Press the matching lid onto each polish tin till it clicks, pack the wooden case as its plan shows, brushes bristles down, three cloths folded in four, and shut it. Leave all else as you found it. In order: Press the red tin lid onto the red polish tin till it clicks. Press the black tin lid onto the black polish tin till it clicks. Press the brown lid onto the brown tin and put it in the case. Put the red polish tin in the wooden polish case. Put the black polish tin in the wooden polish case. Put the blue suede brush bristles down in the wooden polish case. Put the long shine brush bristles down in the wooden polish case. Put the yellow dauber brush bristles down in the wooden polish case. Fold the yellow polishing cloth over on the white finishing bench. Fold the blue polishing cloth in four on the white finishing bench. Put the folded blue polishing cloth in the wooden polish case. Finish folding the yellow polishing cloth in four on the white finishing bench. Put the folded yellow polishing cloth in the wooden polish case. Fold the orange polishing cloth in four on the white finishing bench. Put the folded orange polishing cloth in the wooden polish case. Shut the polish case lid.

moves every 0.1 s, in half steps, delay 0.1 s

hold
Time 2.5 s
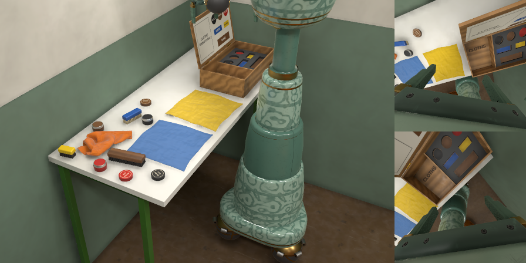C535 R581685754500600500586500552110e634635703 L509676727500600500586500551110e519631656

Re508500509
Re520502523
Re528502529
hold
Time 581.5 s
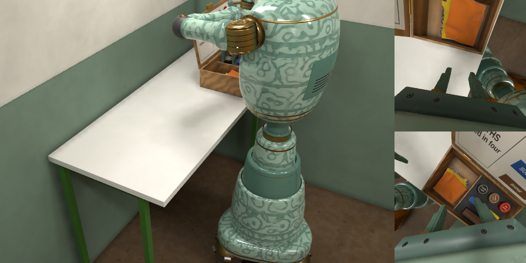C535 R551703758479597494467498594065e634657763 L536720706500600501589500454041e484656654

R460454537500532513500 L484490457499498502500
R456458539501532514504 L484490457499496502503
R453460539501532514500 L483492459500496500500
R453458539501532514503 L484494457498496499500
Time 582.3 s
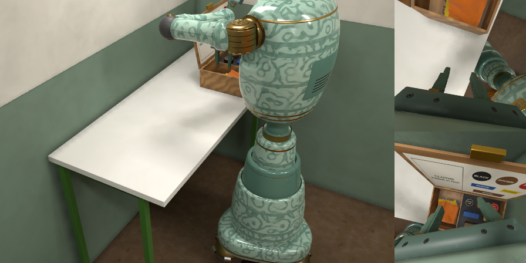C535 R531685776460591510517497599079e623653765 L528716688499600500591501458047e473651642

R454458542503532515500 L484494457
R456460542503532515500 L483494459498498499500
R462462538502530513500 L483494462500498500500
R468468531502526510503 L486494467499498502503
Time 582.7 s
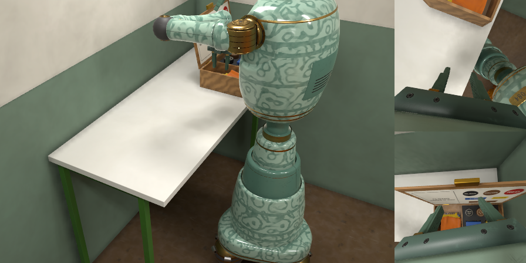C535 R523678783455587519536498593082e616650765 L525715680500600500592500460047e468650634

R476476522501518508500 L491496477499498502500
R485486514500510506500 L495496485
L499498492
R499496502502502501500
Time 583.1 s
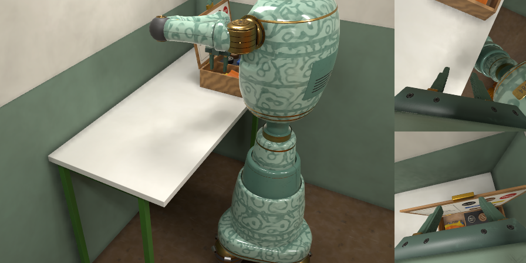C535 R518673788454585525547500588085e612649764 L523714675499600500592501461050e467649631

hold
hold
R500502500498500499500
R497506503498500499497
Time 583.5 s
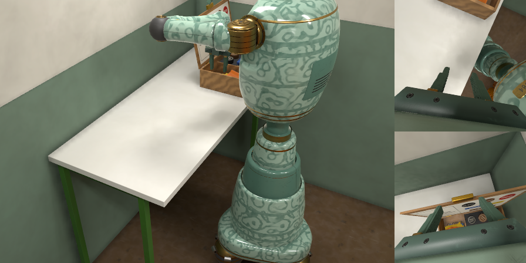C535 R518673788454585525548500588085e612649764 L523714675499600500592500461050e467649631

R495512506498500496500
R494518510497498492496
R490522512497498492500
R488524514497500495497
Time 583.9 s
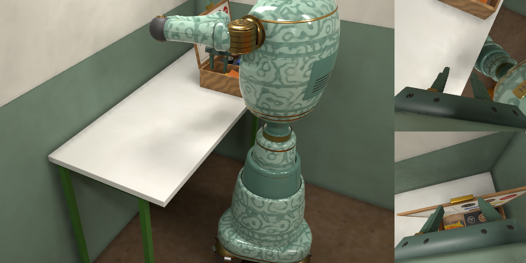C535 R517676790457587523547500588079e608650764 L523714675499600500592500461050e467649631

R488524511
R491522508
R492516503
R496510502500500500500
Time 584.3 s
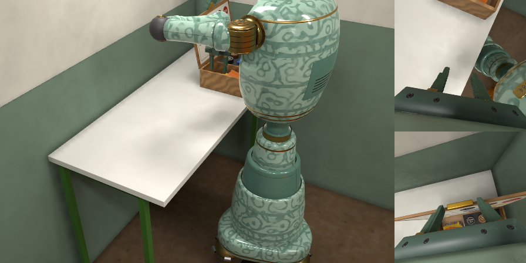C535 R514682792458588522547500588076e606651763 L523714675499600500592500461050e467649631

hold
hold
hold
hold
R500498500500500500497
